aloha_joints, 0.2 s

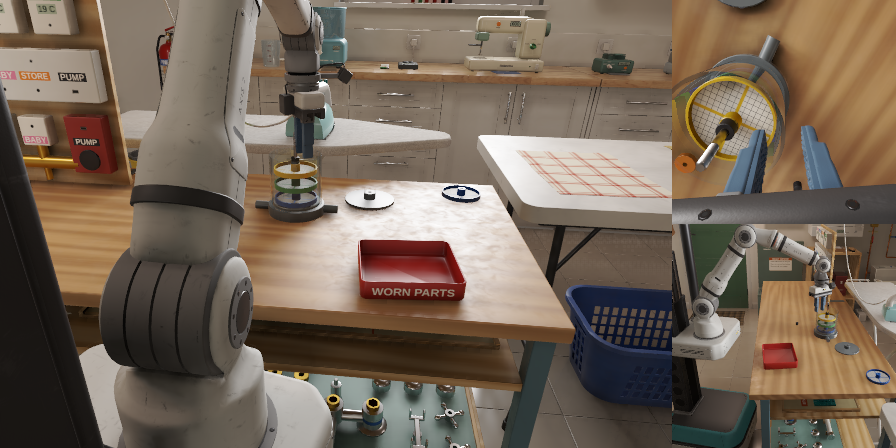R joints -10 29 87 0 64 -122, 629 103 161, 1 0 -100, -73 -68 0, 28. Torso joints 405. Base. Camera -239 -246 431, 86 28 -43, 31 -95 2
[-0.181, 0.499, 1.510, -0.005, 1.123, -2.136, 0.26, 0.405, 0.000, 0.000, 0.000]

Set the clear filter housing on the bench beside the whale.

[-0.183, 0.518, 1.533, -0.005, 1.083, -2.135, 0.26, 0.405, 0.000, 0.000, 0.000]
